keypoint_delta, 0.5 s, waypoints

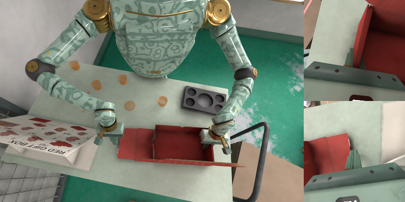R -148 726 130, 6 93 -37, -100 7 3, 0. L 298 749 110, -2 94 -33, -100 0 6, 9. Base. Camera 771, 3 90 43, 100 -4 0

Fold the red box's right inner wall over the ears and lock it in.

R499517499507499500497500500 L500512500509499499491499500 B500500500
